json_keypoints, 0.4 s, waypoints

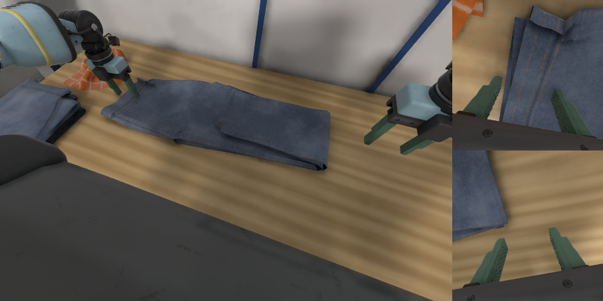R 501 -213 959, 5 3 -100, 1 -100 -3, 59. L 552 524 829, 0 -12 -99, 0 -99 12, 70. Base. Head 20 58. Camera 187 24 1272, 50 18 -85, 34 -94 0
{"right": {"points": [495.0, -216.2, 1078.7, 500.9, -173.4, 959.9, 501.5, -252.8, 957.9]}, "left": {"points": [551.6, 538.3, 948.0, 551.9, 478.9, 834.4, 551.8, 568.7, 823.4]}, "base": [0.0, 0.0, 0.000], "head": [0.349, 1.012]}

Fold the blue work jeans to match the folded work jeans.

{"right": {"points": [491.6, -282.8, 1072.3, 491.3, -243.2, 952.3, 492.1, -322.6, 952.3]}, "left": {"points": [551.4, 538.0, 933.1, 551.7, 478.7, 819.4, 551.6, 568.4, 808.5]}, "base": [-0.1, 0.1, 0.000], "head": [0.347, 1.010]}
